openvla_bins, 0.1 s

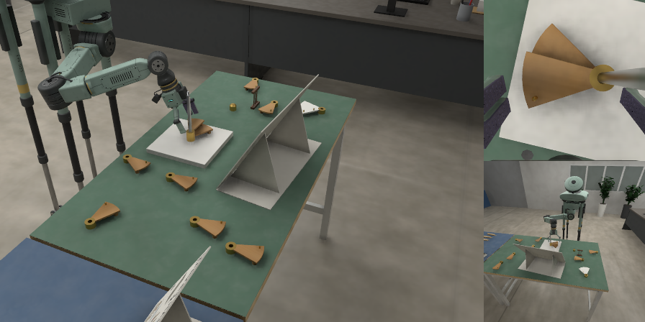R -192 -137 1705, 37 79 50, -19 59 -79, 120. Base. Camera 947, 1 -81 -58

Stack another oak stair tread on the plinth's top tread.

129 114 135 136 146 139 255 128 128 128
